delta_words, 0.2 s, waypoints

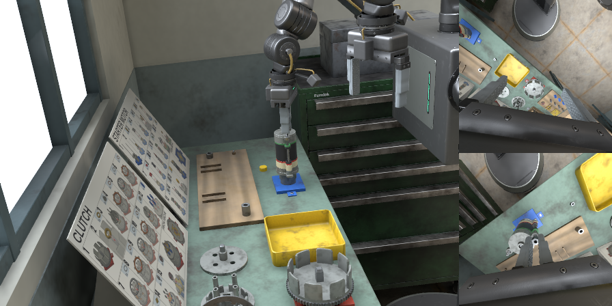R 99 502 1337, 0 100 0, -29 0 -96, 12. L 254 330 1013, 0 100 0, 53 0 -85, 110. Base. Camera 1490, -4 39 92, 99 10 0

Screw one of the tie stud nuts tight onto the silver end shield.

R down 3 ccw 10 close 12 L right 0 B500500500
